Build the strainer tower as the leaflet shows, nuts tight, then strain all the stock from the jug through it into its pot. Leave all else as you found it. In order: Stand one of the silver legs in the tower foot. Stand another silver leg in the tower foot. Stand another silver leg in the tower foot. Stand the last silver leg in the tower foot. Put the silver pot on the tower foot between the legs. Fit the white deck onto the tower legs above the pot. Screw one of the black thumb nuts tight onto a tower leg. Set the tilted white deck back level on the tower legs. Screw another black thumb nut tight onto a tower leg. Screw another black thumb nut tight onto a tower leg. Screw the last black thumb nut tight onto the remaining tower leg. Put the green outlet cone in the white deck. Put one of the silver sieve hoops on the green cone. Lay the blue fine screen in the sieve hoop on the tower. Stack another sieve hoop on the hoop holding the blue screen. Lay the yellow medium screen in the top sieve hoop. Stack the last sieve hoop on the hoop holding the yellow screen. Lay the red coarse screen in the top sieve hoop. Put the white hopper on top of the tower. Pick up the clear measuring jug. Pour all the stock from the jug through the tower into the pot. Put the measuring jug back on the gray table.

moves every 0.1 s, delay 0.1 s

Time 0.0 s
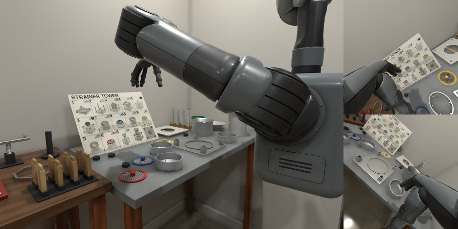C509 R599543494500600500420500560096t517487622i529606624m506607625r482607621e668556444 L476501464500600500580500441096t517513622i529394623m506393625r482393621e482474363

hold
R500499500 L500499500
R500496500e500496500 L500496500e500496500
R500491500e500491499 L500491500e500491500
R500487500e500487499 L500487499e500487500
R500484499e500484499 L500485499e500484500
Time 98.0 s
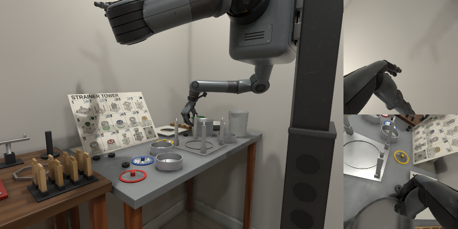C509 R529559547532594513413534465005t517532623i524555625m506552625r487541566e617500522 L426420479400496503497510401096t517513622i529394623m506393625r482393621e474464376

Rt501511497i500496498m500495497r500500499
Rt503526490i499490494m500488493r500500497
Rt505538481i499484491m500483489
Rt506537480m500483489r500500497
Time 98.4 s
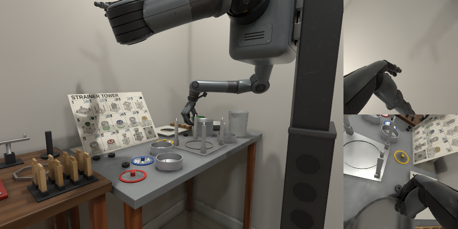C509 R529559547532594513413534465000t517535623i524551623m506550624r487541565e617500522 L426420479400496503497510401096t517513622i529394623m506393625r482393621e474464376

Rt506537480m500482488r500500497
R500495500i499485492
R500486500r500500497
R499474500m500481488
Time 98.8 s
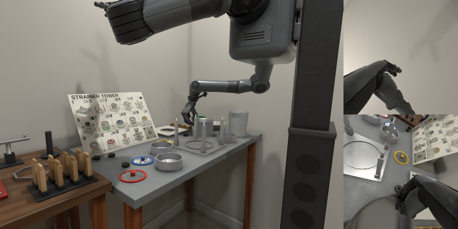C509 R529558547531594512413534464000t517536622i524551623m506551624r487541561e618500521 L426420479400496503497510401096t517513622i529394623m506393625r482393621e474464376

R498465499r500500497e498497505
R496456498e495497506
R491450496
R485450493501501498500r500501499
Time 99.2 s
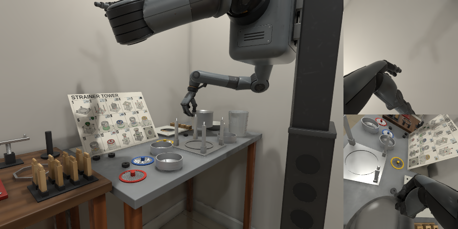C509 R528540546531594512413533464000t517536622i524551623m506551624r487541558e617498524 L426420479400496503497510401096t517513622i529394623m506393625r482393621e474464376

R479452490501503498500
R474456485500507499500
R470461479500511499500i499485492m500481487r500501499
R470469472501513499500
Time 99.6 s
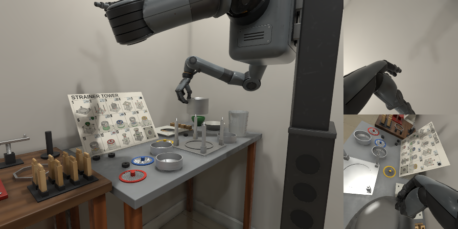C509 R519523541532594510410533471000t517536622i524551623m506551624r487542557e609497527 L426420479400496503497510401096t517513622i529394623m506393625r482393621e474464376

R470474465501514499500
R475483459501514499500
R481489454501514499500
R491495451500514499500
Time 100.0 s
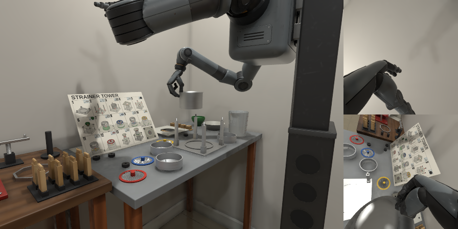C509 R507514525533594504406533491000t517536622i524551623m506551624r486542557e596497524 L426420479400496503497510401096t517513622i529394623m506393625r482393621e474464377

R500499449500514499500
R508502451500513498500
R513502457500512498500
R514502465500510499500
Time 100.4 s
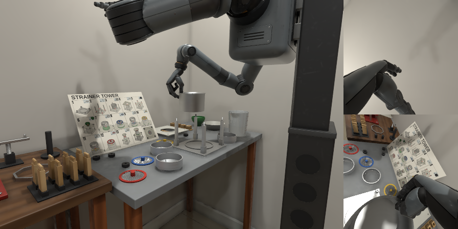C509 R508514503533594496406533510000t517536622i524551623m506551624r486542557e593502516 L426420479400496503497510401096t517513622i529394623m506393625r482393621e474464377

R513502476500508499500
R509501486500505498500
R504499494
hold
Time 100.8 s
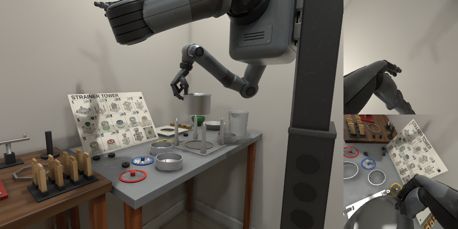C509 R513516494533594493408533520000t517536622i524551623m506551624r486542557e597505511 L426420479400496503497510401096t517513622i529394623m506393625r482393621e474464377

hold
hold
R500498500499500498500
Ri499485493m500480486r500501500
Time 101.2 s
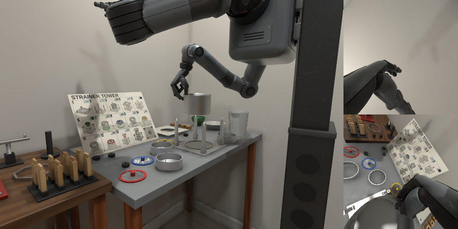C509 R513516494533594493408534520000t517536622i524551623m506551624r486542557e597505510 L426420479400496503497510401096t517513622i529394623m506393625r482393621e474464376

hold
R500498500
R502503500
R505513500500500500500
R507520500500500501500
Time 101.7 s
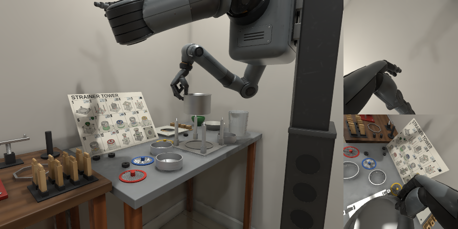C509 R513516494533594493408534520000t517536622i524551623m506550624r486543557e597506510 L426420479400496503497510401096t517513622i529394623m506393625r482393621e474464376

R508521500499500502500
R507525500
R504530500499500501500
R503534500500500501500
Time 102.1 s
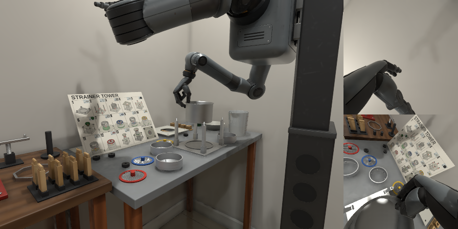C509 R516527494530595492407531520000t517536622i524551623m506550624r486543557e606507509 L426420479400496503497510401096t517513622i529394623m506393625r482393621e474464376

R502534499500500501500
R503535500499500502500
R503534500
R502530500500500501500
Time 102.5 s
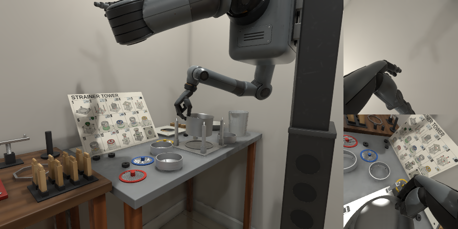C509 R516543494527596492406528519000t517536622i524551623m506550624r486543557e614508508 L426420479400496503497510401096t517513622i529394623m506393625r482393621e474464376

R501522500
R502513499
R506505498
R505502499499500497500
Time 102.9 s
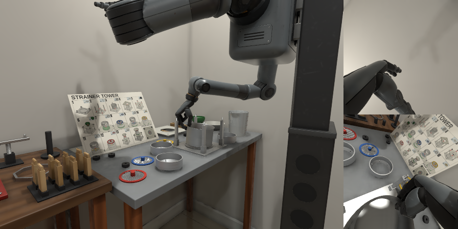C509 R517553494525597492405526519000t517536622i524551623m506550624r486543557e617508506 L426420479400496503497510401096t517513622i529394623m506393625r482393621e474464376

R501503500498500495500
R498506499498500493500
R496508500498500492500
R497507499t504536481i499486493m500479486
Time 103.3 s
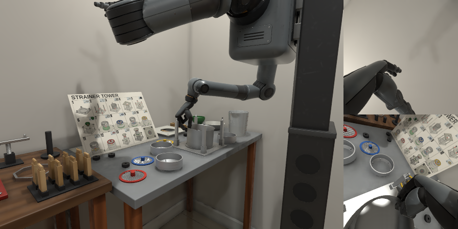C509 R517555494529595491407530519000t517536622i524551623m506551624r486543557e615508506 L426420479400496503497510401096t517513622i529394623m506393625r482393621e474464376

R500502499499500497500
hold
hold
R500501500
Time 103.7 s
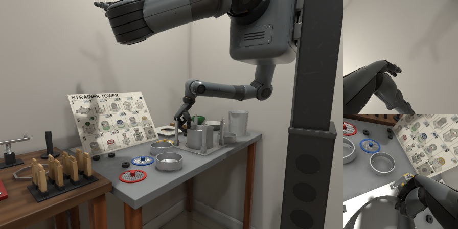C509 R516557494533594490408534519000t517536622i524551623m506550624r486543557e613508506 L426419479400496503497510401096t517513622i529394623m506393625r482393621e474464376

hold
hold
R500501500
hold
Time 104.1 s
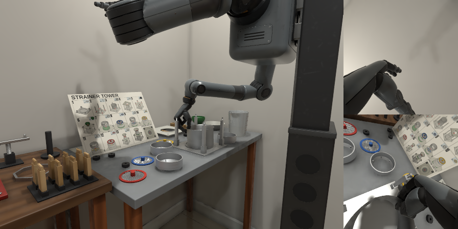C509 R516557494533594490408534519000t516536622i524551623m506550624r486543557e612508506 L426420479400496503497510401096t517513622i529394623m506393625r482393621e474465376

hold
R499499500
R498499500
R496499501500500499500
R496500501
